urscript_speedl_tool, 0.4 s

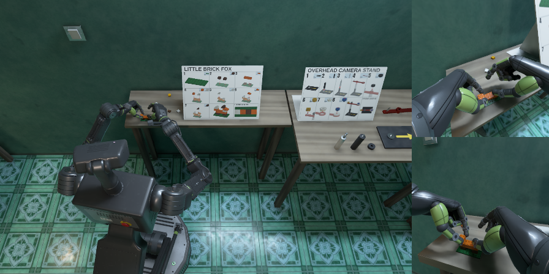R -312 1282 1002, -66 64 39, 7 -46 88, 16, tips 15 25 124, 15 68 125, 6 44 74, -9 40 66, -21 39 60. L -354 1291 989, 50 87 -2, -12 4 -99, 4, tips 17 -33 124, 16 -59 125, 7 -45 65, -10 -42 57, -22 -41 52. Base. Camera 2108, 0 84 55, 100 0 0

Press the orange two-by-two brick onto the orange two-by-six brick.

speedl(in_tool([-0.002, -0.001, 0.002, 0.00, 0.00, 0.00]), a=5) # right
rq_move(201) # right
set_thumb([0.001, 0.002, 0.002]) # right
set_index([0.000, 0.000, 0.000]) # right
set_middle([0.000, 0.000, 0.000]) # right
set_ring([0.000, 0.000, 0.000]) # right
set_little([0.000, 0.000, 0.000]) # right
speedl(in_tool([0.000, 0.000, 0.000, 0.00, 0.00, 0.00]), a=5) # left
rq_move(255) # left
set_thumb([-0.004, -0.005, 0.000]) # left
set_index([0.000, 0.010, -0.002]) # left
set_middle([0.000, 0.000, 0.000]) # left
set_ring([0.000, -0.003, 0.000]) # left
set_little([0.000, 0.000, 0.000]) # left
set_base([0.000, 0.000, 0.000])
